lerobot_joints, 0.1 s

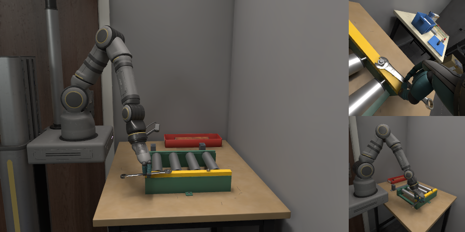R joints -3 27 -42 133 20 4 32, 336 -242 70, 9 19 -98, 15 -97 -18, 2, tips 15 27 90, 16 48 91, 5 36 54. Torso joints 579. Base. Camera 341 -1132 465, 9 97 -21, 100 -9 1
{"j1.pos": -3.0, "j2.pos": 26.6, "j3.pos": -41.9, "j4.pos": 133.3, "j5.pos": 20.0, "j6.pos": 3.8, "j7.pos": 31.9, "grip.pos": 3, "thumb_x.pos": 15.2, "thumb_y.pos": 27.1, "thumb_z.pos": 90.1, "index_x.pos": 15.6, "index_y.pos": 48.0, "index_z.pos": 91.0, "middle_x.pos": 5.3, "middle_y.pos": 36.3, "middle_z.pos": 54.3, "t1.pos": 579.1, "forward.pos": 0.0, "left.pos": 0.0, "turn_left.pos": 0.0}

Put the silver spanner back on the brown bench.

{"j1.pos": -2.7, "j2.pos": 25.4, "j3.pos": -42.6, "j4.pos": 134.0, "j5.pos": 19.4, "j6.pos": 3.9, "j7.pos": 31.3, "grip.pos": 0, "thumb_x.pos": 15.7, "thumb_y.pos": 31.7, "thumb_z.pos": 88.4, "index_x.pos": 16.3, "index_y.pos": 43.7, "index_z.pos": 89.0, "middle_x.pos": 5.3, "middle_y.pos": 36.8, "middle_z.pos": 53.8, "t1.pos": 579.2, "forward.pos": 0.0, "left.pos": 0.0, "turn_left.pos": 0.0}
